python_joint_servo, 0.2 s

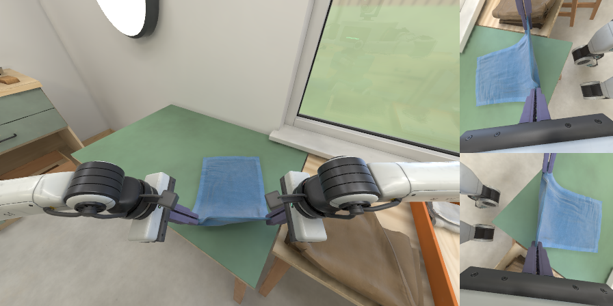R joints 89 49 -97 136 -112 73 -1, 372 -112 96, 26 20 -94, 96 -1 27, 3. L joints 75 57 -85 136 -113 66 -12, 373 102 96, 25 -37 -89, -96 0 -27, 3. Torso joints 290. Base. Head 0 41. Camera 154 0 527, 75 0 -66, 0 -100 0
right.servo_j([1.546, 0.855, -1.687, 2.367, -1.947, 1.272, -0.025])
right.gripper.move(0.003)
left.servo_j([1.306, 0.990, -1.485, 2.374, -1.964, 1.151, -0.203])
left.gripper.move(0.003)
torso.move(0.290)
base.move(0.000, 0.000, 0.000)
head.move(0.001, 0.720)

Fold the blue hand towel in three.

right.servo_j([1.506, 0.858, -1.704, 2.403, -1.931, 1.274, 0.008])
right.gripper.move(0.000)
left.servo_j([1.281, 1.002, -1.523, 2.412, -1.953, 1.145, -0.167])
left.gripper.move(0.000)
torso.move(0.293)
